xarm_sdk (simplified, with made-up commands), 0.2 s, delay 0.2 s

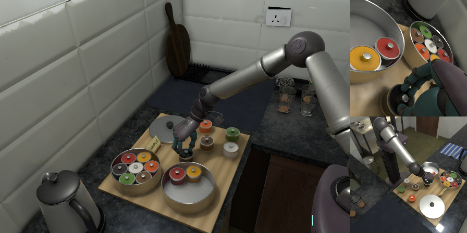R 605 -115 67, 0 0 -100, 58 82 0, 21, tips 15 29 124, 24 64 125, 6 65 125, -10 40 66, -21 39 59. Base. Camera 267 593 834, 37 -70 -61, -90 -44 -5
arm.set_servo_cartesian([605.2, -114.8, 66.7, 179.9, 0.1, 144.6])
arm.set_gripper_position(182)
arm.move_thumb(15.0, 29.0, 124.3)
arm.move_index(24.1, 64.4, 125.5)
arm.move_middle(5.9, 64.7, 125.2)
arm.move_ring(-9.7, 40.3, 65.7)
arm.move_little(-21.2, 38.8, 59.4)
base.move(0.0, 0.0, 0.0)

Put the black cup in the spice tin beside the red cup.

arm.set_servo_cartesian([604.9, -114.9, 63.9, 179.9, 0.1, 144.6])
arm.set_gripper_position(92)
arm.move_thumb(14.9, 34.0, 124.3)
arm.move_index(24.1, 59.4, 125.5)
arm.move_middle(5.9, 59.7, 125.2)
arm.move_ring(-9.7, 40.4, 65.3)
arm.move_little(-20.9, 38.7, 59.3)
base.move(-0.2, 0.0, 0.0)
